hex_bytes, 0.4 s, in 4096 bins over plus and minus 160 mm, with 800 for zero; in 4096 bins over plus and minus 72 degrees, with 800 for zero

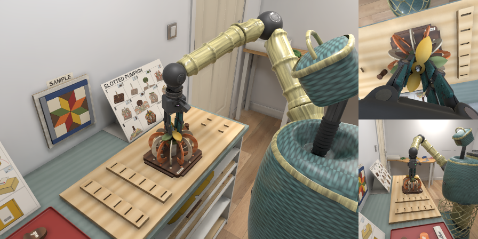R -13 626 906, -1 100 1, -90 -1 -43, 30. Camera 803, 1 54 84, 100 -2 0

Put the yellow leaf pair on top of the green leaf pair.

8038038248008007FFFFD
